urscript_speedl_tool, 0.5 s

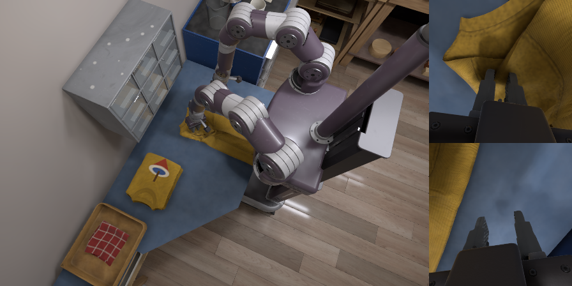R 17 1095 659, -10 99 4, -26 -6 96, 39. L -103 1172 489, -11 99 -7, 86 13 49, 18. Base. Camera 1957, 0 94 33, 100 0 0

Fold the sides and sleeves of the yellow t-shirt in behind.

speedl(in_tool([0.000, 0.000, 0.000, 0.00, 0.00, 0.00]), a=5) # right
rq_move(148) # right
speedl(in_tool([0.000, 0.012, 0.000, 0.00, 0.00, 0.01]), a=5) # left
rq_move(232) # left
set_base([0.000, 0.000, 0.000])
